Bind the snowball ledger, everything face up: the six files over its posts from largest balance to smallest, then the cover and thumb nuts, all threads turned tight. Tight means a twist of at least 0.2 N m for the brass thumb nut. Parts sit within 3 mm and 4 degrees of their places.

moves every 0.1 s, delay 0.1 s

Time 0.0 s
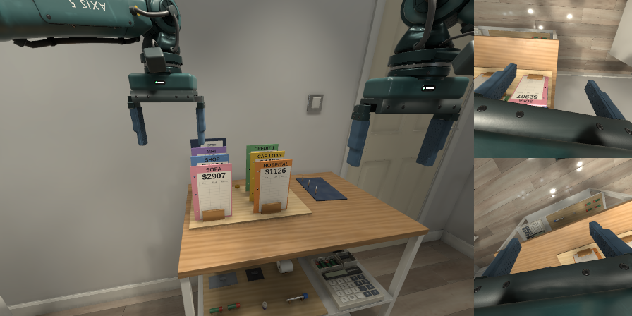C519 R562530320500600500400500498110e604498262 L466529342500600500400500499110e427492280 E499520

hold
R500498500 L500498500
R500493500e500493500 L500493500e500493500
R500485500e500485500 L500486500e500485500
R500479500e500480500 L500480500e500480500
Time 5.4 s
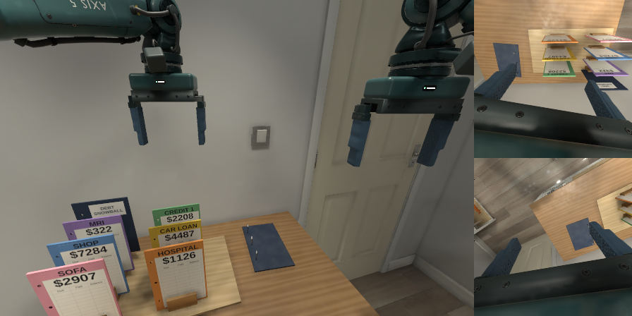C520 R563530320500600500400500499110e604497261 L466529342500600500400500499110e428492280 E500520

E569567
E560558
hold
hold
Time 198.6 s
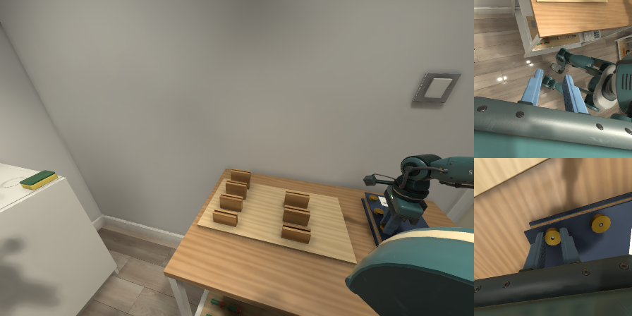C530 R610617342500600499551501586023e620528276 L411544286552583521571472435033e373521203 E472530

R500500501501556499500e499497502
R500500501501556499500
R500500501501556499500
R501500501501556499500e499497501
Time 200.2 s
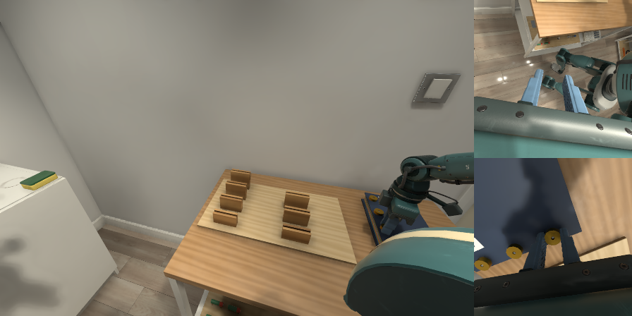C530 R610618342499600500446499416023e616520280 L411544286552583521571472435033e373521202 E472530

hold
R501500500500500499511
hold
R501500500
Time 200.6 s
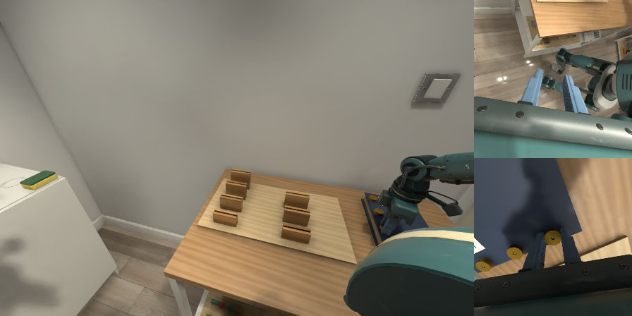C530 R610618342499600500445500417029e616520280 L411544286552582521571472435033e373521202 E472530

hold
R500500500500495500500
R500500500500475500500
R500500500499453500500
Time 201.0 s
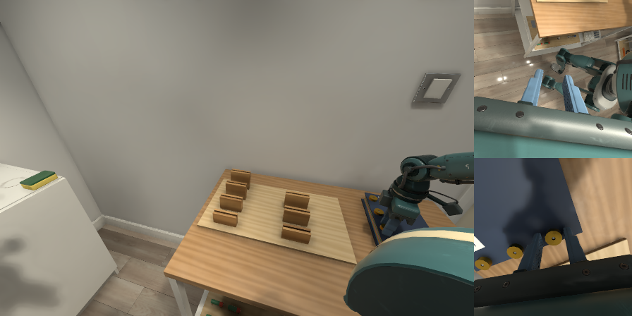C530 R610617342500600500452500412034e616520280 L411544286552582521571472435033e373521202 E472530

R500500500499444500500
R500500500500442500500
R500500500500441500500e504508495
R500500500500442500500
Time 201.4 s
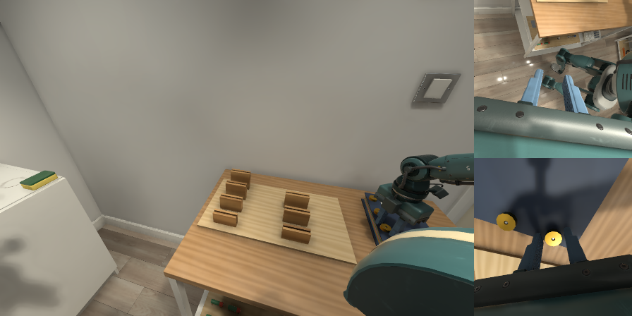C530 R610617342500600500535500406034e617522279 L411544286552582521571472435033e373521202 E472530

R500501500499442500500
R500501500499442500500
R500500500500442501500
R500500500500442500500e503506496
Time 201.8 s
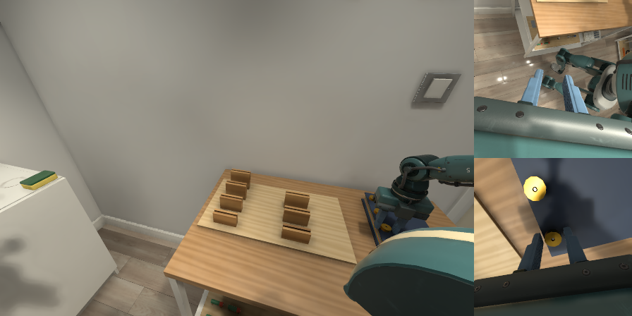C530 R610618342500600500595500468034e618525278 L411544286552582521571472435033e373521202 E472530

R500500500500442500500
R500500500499441500500
R500500500499442500500
R500500500500442500500
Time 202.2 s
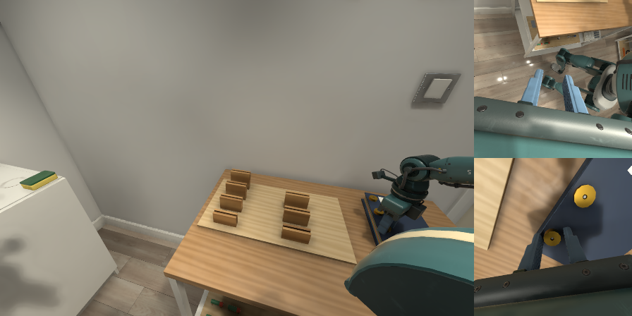C530 R610618342500600499584500555034e619527277 L411544286552583521571472435033e373521202 E472530

R500500500500442501500e502505497
R500500500500442501500
R500500500500441500500
R500500500500441500500e502505497
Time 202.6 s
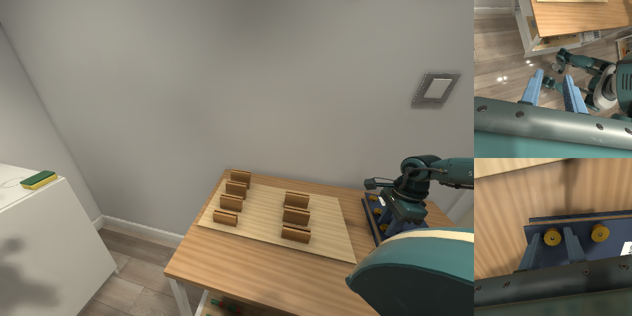C530 R610618342500600500510500599034e620528276 L411544286552582521571472435033e373521202 E472530

R500500500499442500500
R500500500499444500500
R500500500500454500500
R500500500500467500466
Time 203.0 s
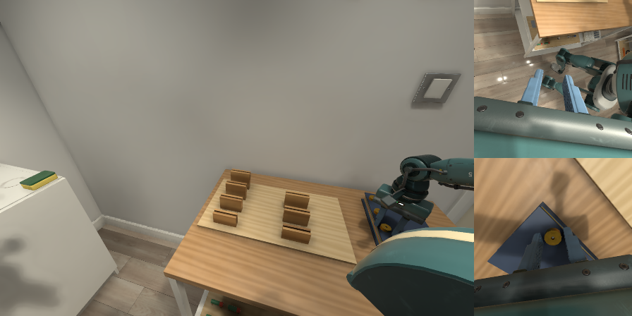C530 R610617342500600500431500572034e620530275 L411544286552583521571472435033e373521202 E472530

R500500500500482500500
R499500500500494500500
hold
hold
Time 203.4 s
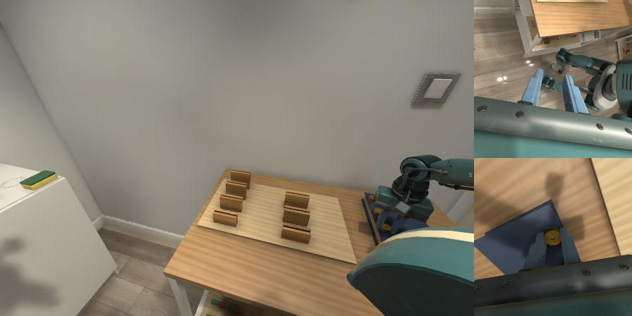C530 R610617342500600500416500554023e621530275 L411544286552583521571472435033e373521202 E472530

hold
R500500500500504500500
R500500500500524500500e500501500
R500500500500545500500
R500500500500554500500
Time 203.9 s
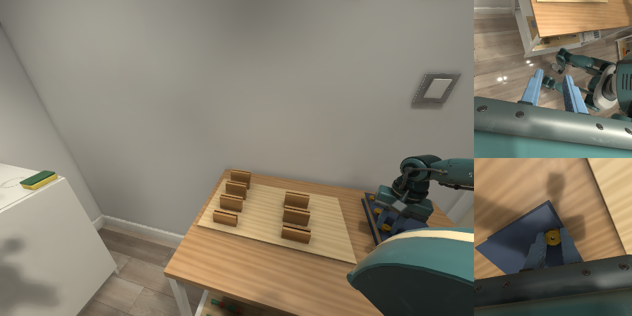C530 R610617342500600500426500567023e621530275 L411544286552582521571472435033e373521202 E472530

R500500500500555500500
R500500500500556500500e500499501
R500500500500556500500
R500500500500555499500
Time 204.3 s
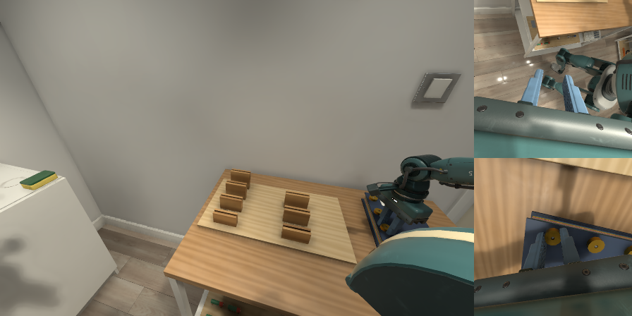C530 R610618342500600500501500600023e620529275 L411544286552582521571472435033e373521202 E472530

R500500500500556499500
R500500501501556499500e499498501
R500500501501556499500
R500500501501556499500
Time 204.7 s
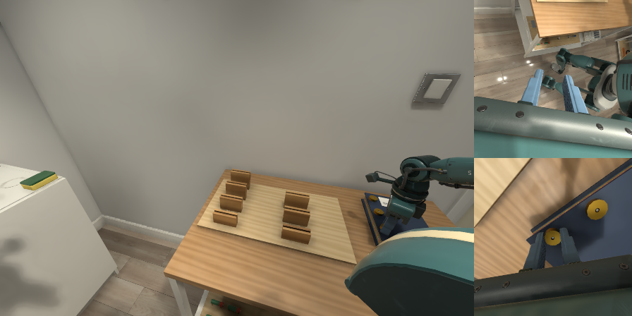C530 R610618342500600499576501565023e620528276 L411544286552582521571472435033e373521202 E472530

R500500501501556499500
R500500501501555499500
R501500501501555499500e499498501
R501500501500556499500
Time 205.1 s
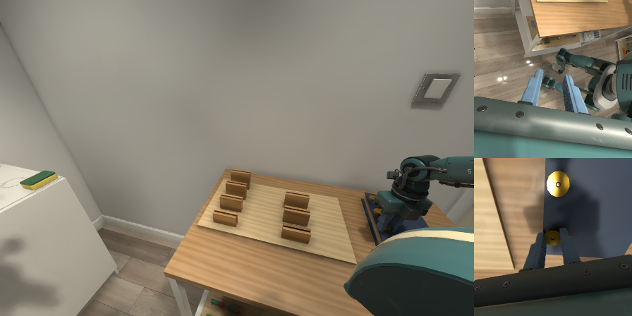C530 R610618342499600499599501485023e619525277 L411544286552582521571472435033e373521203 E472530

R501500501500556499500
R501500501500556499500
R501500501500556499500
R501500501500556499500e498496503
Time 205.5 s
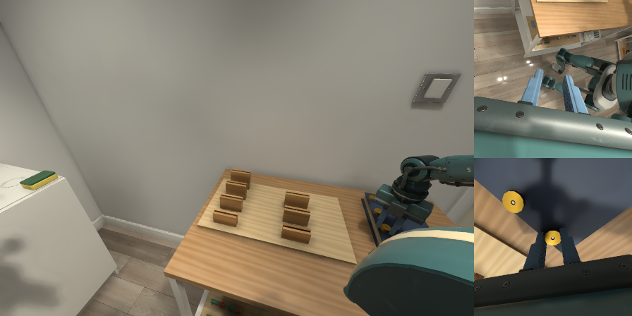C530 R610618342499600500553500415023e618523278 L411544286552582521571472435033e373521203 E472530

R502500501500556499500
R502500501500556499500
R502500500500552499500
R502500500500531499500e499499502
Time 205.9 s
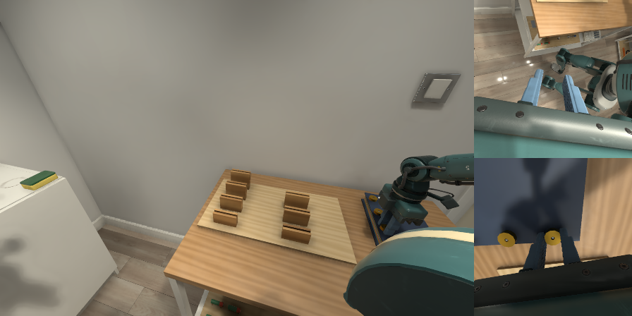C530 R610618342499600500471500404023e617521280 L411544286552582521571472435033e373521203 E472530

R501500500500510499500
R501500500500502499500
hold
hold
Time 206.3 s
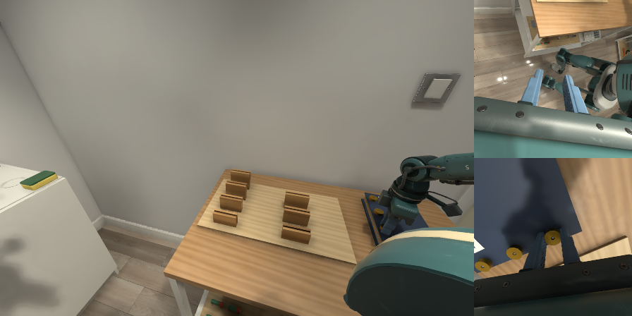C530 R610618342499600500445500416023e616521280 L411544286552582521571472435033e373521202 E472530

R502500500500500499511
hold
hold
hold
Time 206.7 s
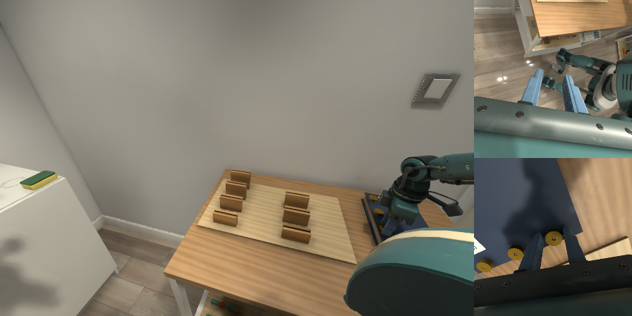C530 R610618342500600500445500417034e616521280 L411544286552582521571472435033e373521202 E472530

R499500500500496500500
R499500500499475500500
R500500500499453500500
R500500500500444500500
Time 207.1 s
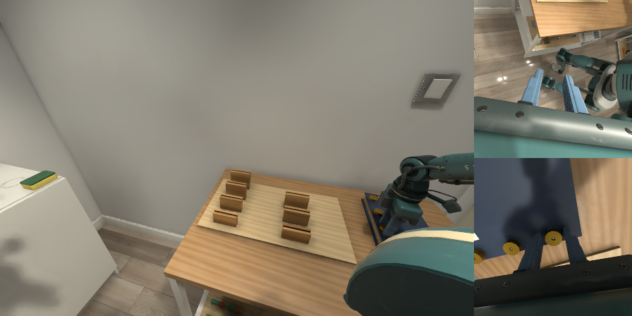C530 R610618342500600499469499405034e616521280 L411544286552582521571472435033e373521202 E472530

R500500500500442500500
R500500500500441500500e504508496
R500500500499442500500
R500500500499442500500
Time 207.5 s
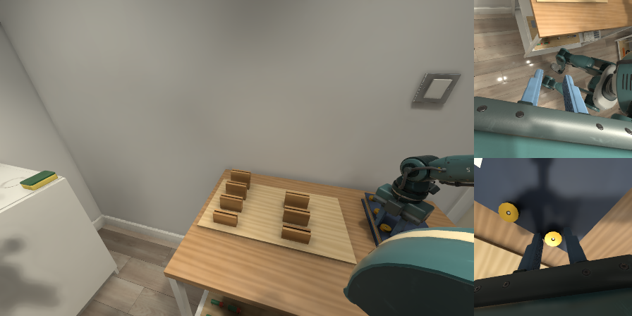C530 R610618342500600500555500416034e618524278 L411544286552582521571472435033e373521202 E472530

R500500500500442500500
R500500500500442501500e503507496
R500500500500442500500
R500500500500441500500
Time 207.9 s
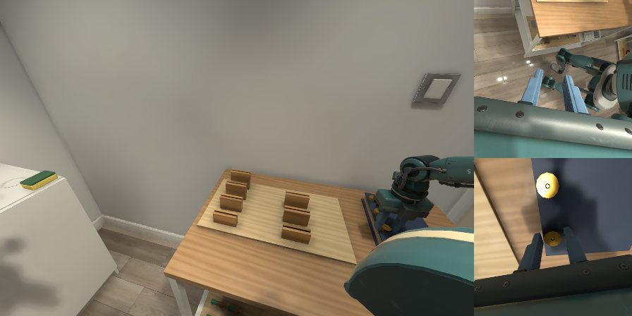C530 R610618342500600500599500490034e619526277 L411544286552582521571472435033e373521202 E472530

R500500500499441500500
R500500500499442500500
R500500500500442501500e502506497
R500500500500442501500
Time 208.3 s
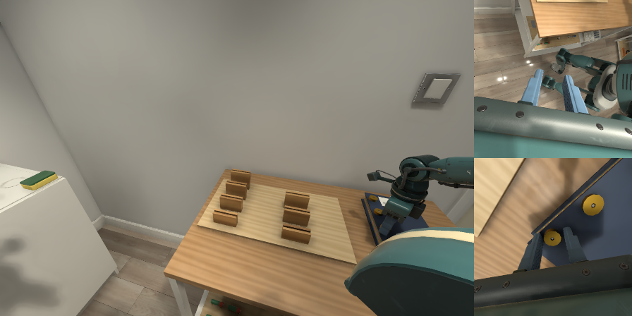C530 R610618342500600500570500572034e619527277 L411544286552582521571472435033e373521202 E472530

R500500500500442500500
R500500500500442500500
R500500500499442500500
R500500500499442500500e502506498
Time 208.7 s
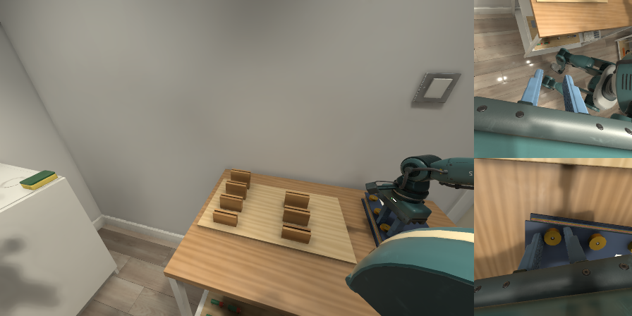C530 R610617342500600500488500599034e620529275 L411544286552582521571472435033e373521202 E472530

R499500500500444500500
R500500500500453500500
R500500500500466500466
R500500500500482500500
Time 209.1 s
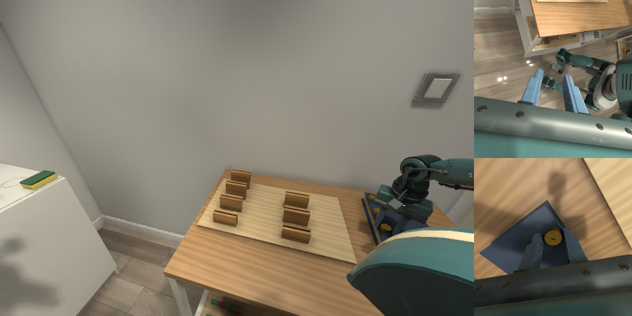C530 R610617342500600500422500563034e621530275 L411544286552582521571472435033e373521203 E472530

hold
hold
R500500500500504500500
R500500500500524500500
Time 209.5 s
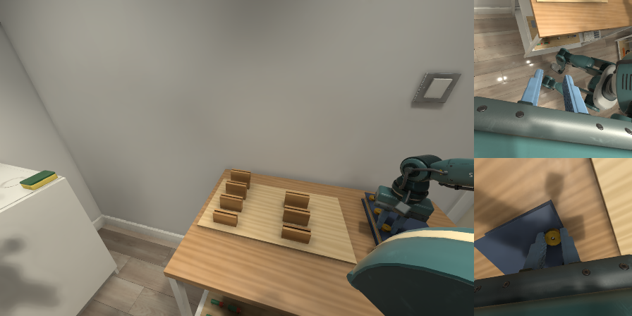C530 R610617342500600500417500555023e621530275 L411544286552583521571472435033e373521202 E472530

R500500500500545500500e500500501
R500500500500554500500
R500500500500555500500
R500500500500556500500
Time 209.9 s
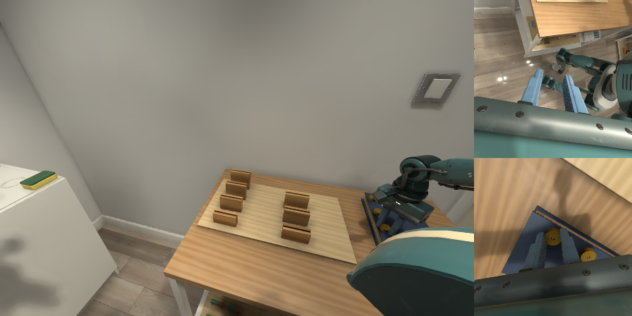C530 R610618342500600500469500595023e620530275 L411544286552583521571472435033e373521202 E472530

R500500500501556500500e499498501
R500500500501556500500
R500500501501556500500
R500500501501555499500
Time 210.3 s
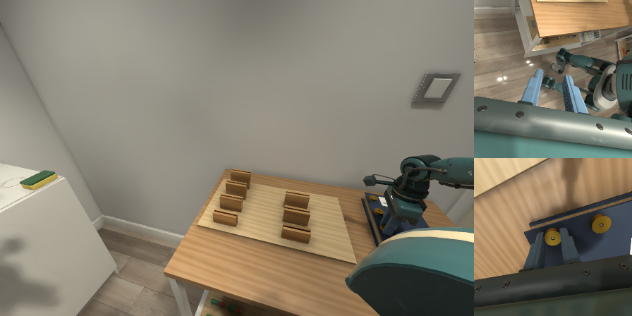C530 R610618342499600499552501585023e620528276 L411544286552582521571472435033e373521202 E472530

R500500501501555499500e499498502
R500500501501556499500
R500500501501556499500
R500500501501556499500
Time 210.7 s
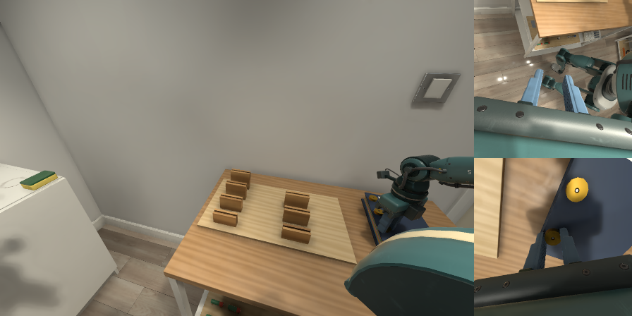C530 R610618342499600499599501517023e619527277 L411544286552583521571472435033e373521203 E472530

R501500501501556499500e499497501
R501500501500555499500
R501500501500555499500
R501500501500556499500
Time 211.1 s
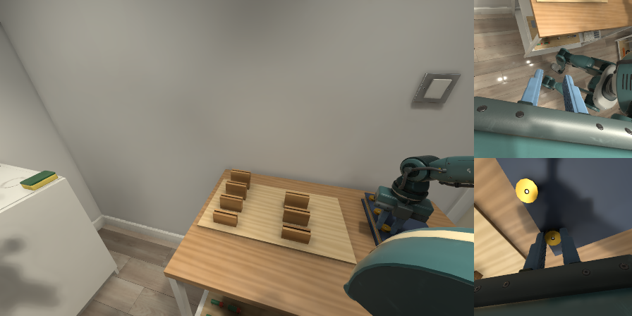C530 R610618342499600500578501437023e619525278 L411544286552582521571472435033e373521203 E472530

R501500501500556499500e498496502
R501500501500556499500
R501500501500556499500
R501500501500556499500
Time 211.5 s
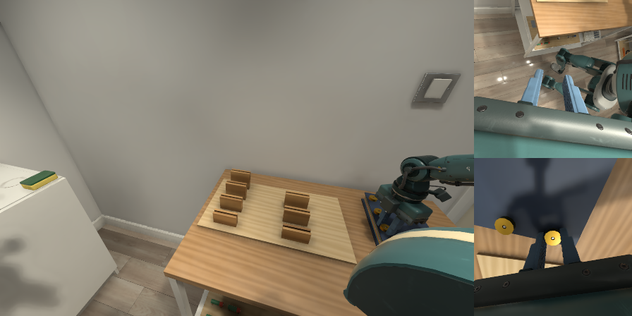C530 R610618342499600500503500400023e617523279 L411544286552582521571472435033e373521203 E472530

R501500500500552499500e498496503
R501500500500532499500
hold
hold
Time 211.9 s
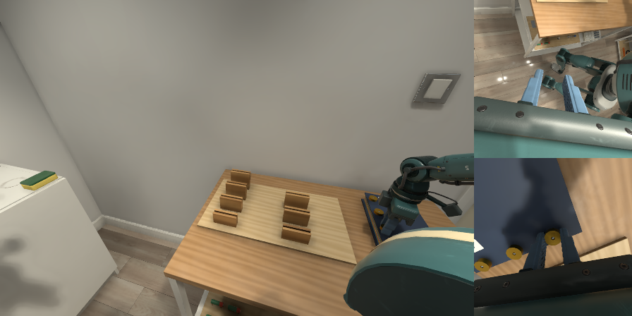C530 R610618342499600500445499416023e616521280 L411544286552583521571472435033e373521202 E472530

hold
R501500500500500499511
hold
hold
R500500500
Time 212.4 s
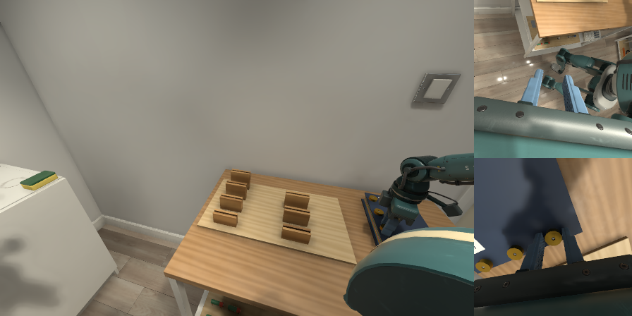C530 R610618342500600500445500416034e616521280 L411544286552582521571472435033e373521202 E472530

R500500500500487500500
R500500500499463500500
R499500500499447500500
R500500500500442500500
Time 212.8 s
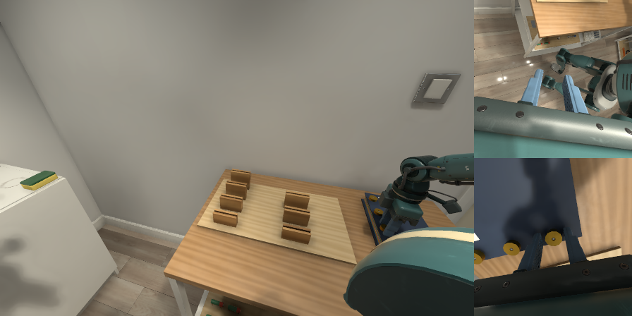C530 R610618342500600500469500405034e617522280 L411544286552582521571472435033e373521202 E472530

R500500500500442500500e504508495
R500500500499442500500
R500500500499442500500
R500500499500442500500
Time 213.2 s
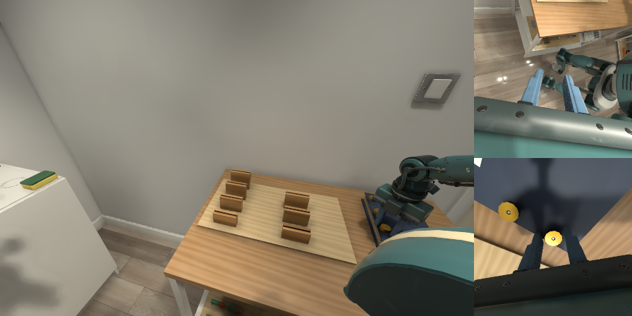C530 R610618342500600500555500416034e618524278 L411544286552582521571472435033e373521202 E472530

R500500500500442501500
R500500500500442501500e503507497
R500500500500441500500
R500500500500441500500
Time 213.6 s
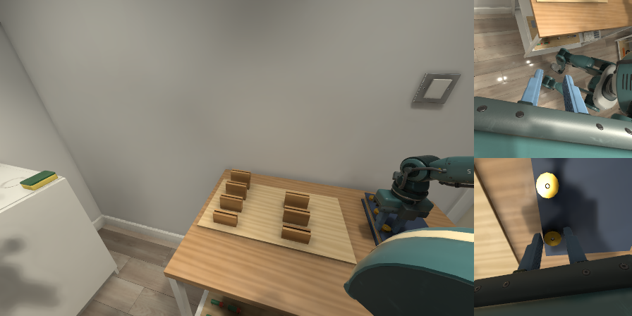C530 R610618342499600500599501490034e619526277 L411544286552582521571472435033e373521202 E472530

R500500500499442500500
R500500500499442500500
R500500500500442500500e502506497
R500500500500442500500
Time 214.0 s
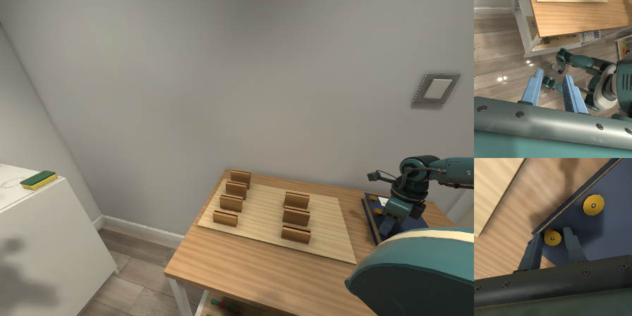C530 R610618342500600499570500572034e620528276 L411544286552583521571472435033e373521202 E472530

R500500500500442500500
R500500500499442500500
R500500500499441500500e502505497
R500500500500441501500
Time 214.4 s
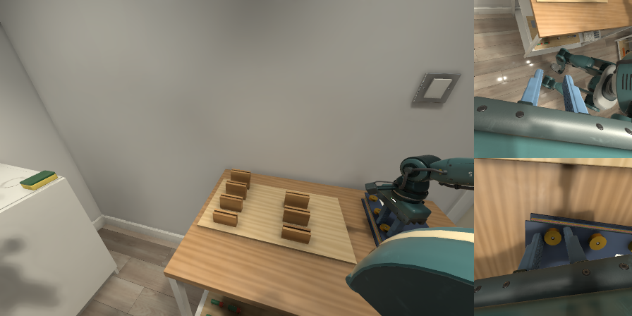C530 R610618342500600500488500599034e620529276 L411544286552582521571472435033e373521202 E472530

R500500500500448501500
R500500500500460500500
R500500500500475500495
R500500500500489500500
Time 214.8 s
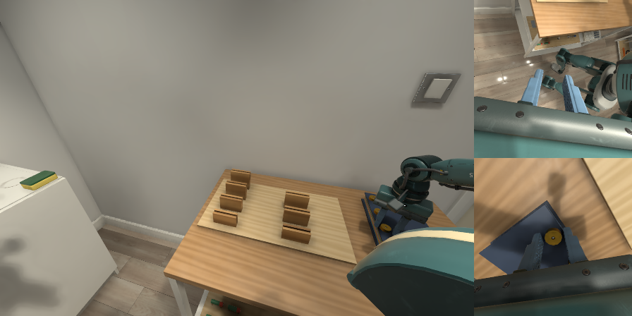C530 R610618342500600500422500563034e621530275 L411544286552582521571472435033e373521202 E472530

R500500500500498500495
R500500500500500500495
R500500500500500500495
R500500500499500500495
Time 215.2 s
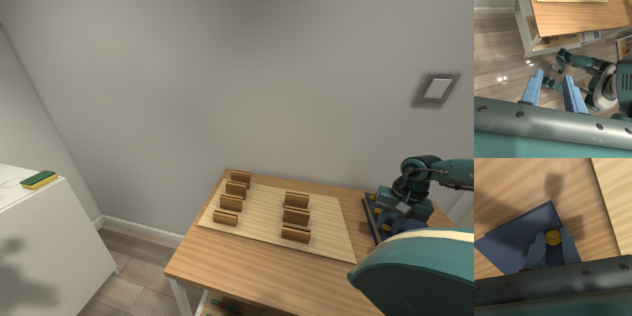C530 R610618342500600500416499555024e621530275 L411544286552583521571472435033e373521202 E472530

hold
R500500500500500500495
R500500500500513499500
R500500500500535499500e500500500
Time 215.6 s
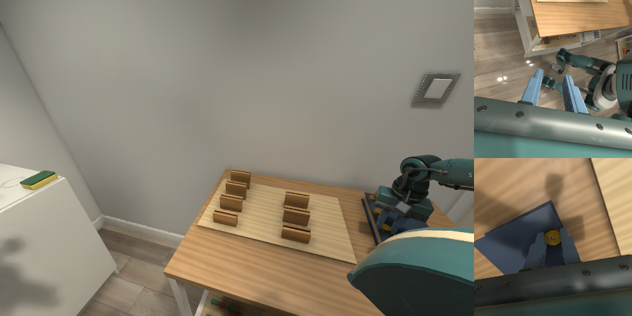C530 R610618342499600500416500555023e621531275 L411544286552582521571472435033e373521202 E472530

R500500500500549500500
R500500500500554500500
R500500500500555500500
R500500500501555499500e499497501
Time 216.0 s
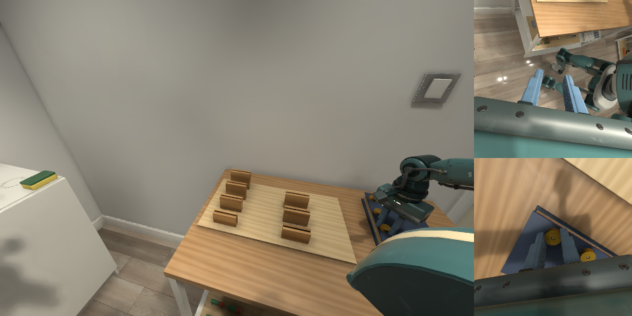C530 R610618342500600499468500595023e620530275 L411544286552582521571472435033e373521202 E472530

R500500500501554499500
R500500500500554500500
R500500500500555500500e499498501
R500501500501555500500
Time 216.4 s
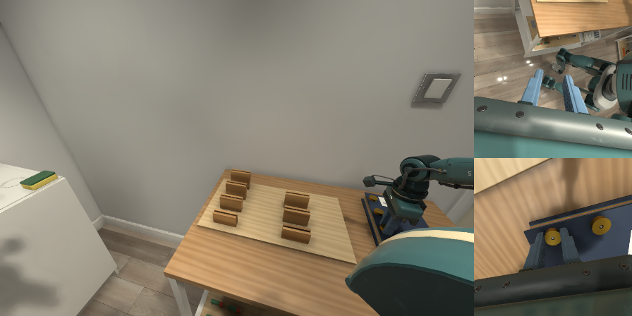C530 R610618342500600499549501587023e620528276 L411544286552582521571472435033e373521202 E472530

R500501501501554500500
R500501501500554499500
R500501501500555499500e499498502
R500501501501555500500
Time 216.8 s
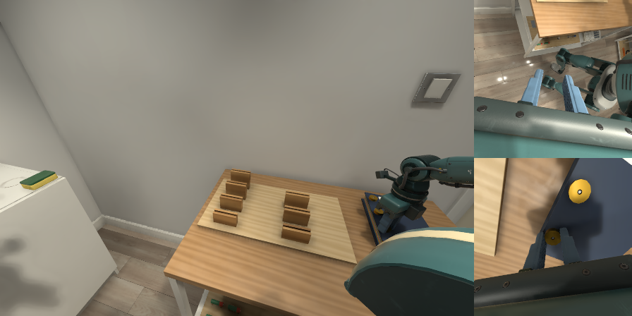C530 R610617342500600499597501522023e619526277 L411544286552582521571472435033e373521203 E472530

R501501501501554499500
R501501501500554499500
R501501501500555500500e499497502
R501501501501555499500
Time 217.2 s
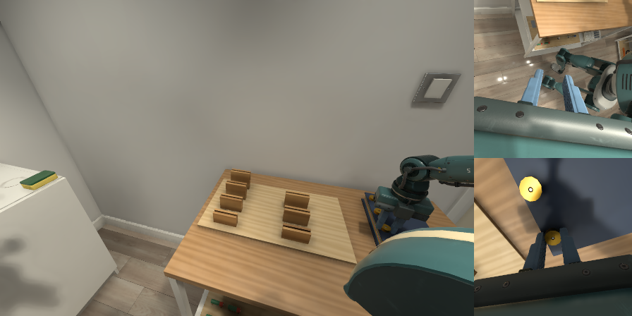C530 R610618342499600499582500443023e618524278 L411544286552582521571472435033e373521203 E472530

R501501501501555499500
R501501501500555500500
R501501501500542500500e499498501
R501501500500520500500
